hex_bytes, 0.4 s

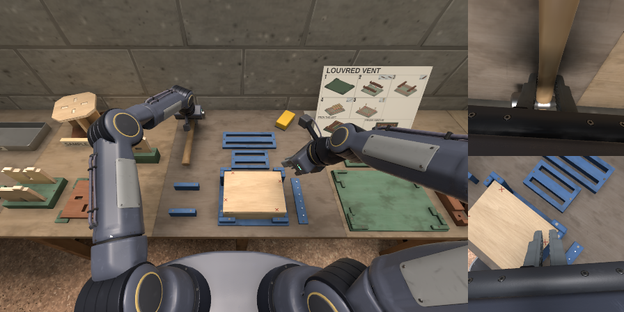R 163 515 360, -36 85 38, 73 1 68, 9. L -191 671 697, -1 92 40, -100 -1 -1, 23. Base. Head 0 53. Camera 700, 0 80 60, 100 0 0

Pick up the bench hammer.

800800800800800800EA573580549C800800800FFF800800800800800
